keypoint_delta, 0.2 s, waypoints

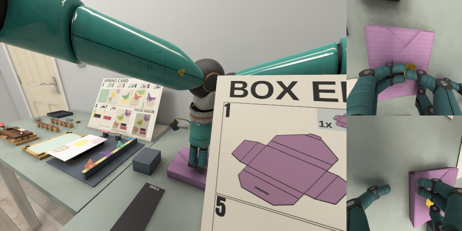R 159 239 330, -13 95 -27, -38 -30 -88, 52, tips 0 -35 132, 12 34 133, -12 34 133. L 79 229 281, 8 98 20, 40 -21 89, 0, tips 0 8 129, 12 -4 130, -12 -4 130. Base. Camera 262, 0 30 95, 100 0 0

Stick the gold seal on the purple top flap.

R500505499499498497503502505t500500500i500499501m500499500 L502502506496503489495501489t500498499i500502499m500504497 B500500500
